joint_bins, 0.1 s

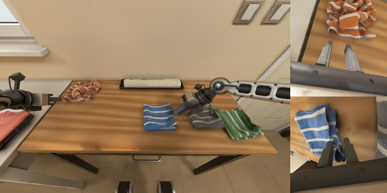R joints 85 59 -108 104 -67 46 30, 418 -165 840, 1 57 -82, 0 -82 -57, 24. L joints 98 93 -116 114 -123 36 37, 457 437 894, 68 0 -74, 0 -100 0, 29. Torso joints 385. Base. Head 0 46. Camera 121 0 1259, 70 0 -72, 0 -100 0

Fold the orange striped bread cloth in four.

134 131 129 131 127 135 133 56 128 128 128 128 128 128 128 66 128 128 128 128 128 128
